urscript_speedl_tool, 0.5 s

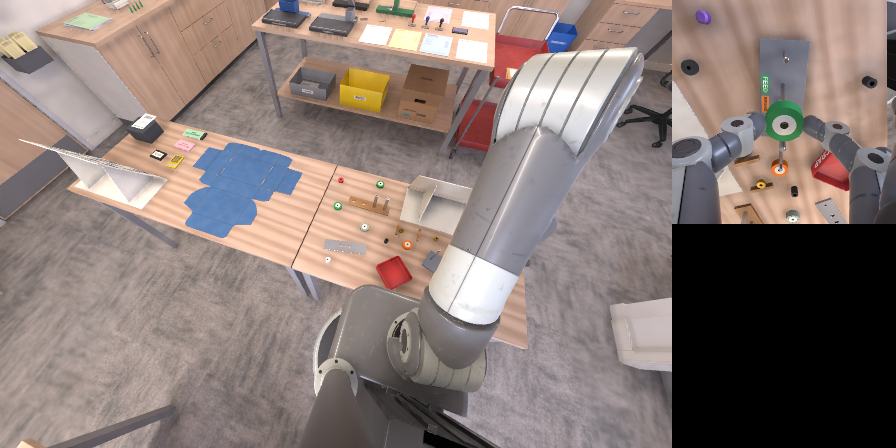R 469 766 266, -1 100 -1, -63 -2 -78, 34, tips 0 -30 176, 30 107 170, 0 28 178, -30 107 170. Base. Camera 1722, 0 88 48, 100 0 0

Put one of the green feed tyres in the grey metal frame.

speedl(in_tool([0.000, -0.002, 0.102, 0.00, 0.00, 0.00]), a=5)
rq_move(222)
set_thumb([0.000, -0.004, 0.001])
set_index([0.000, -0.007, 0.003])
set_middle([0.000, 0.006, 0.002])
set_ring([0.000, -0.007, 0.003])
set_base([0.000, 0.000, 0.000])
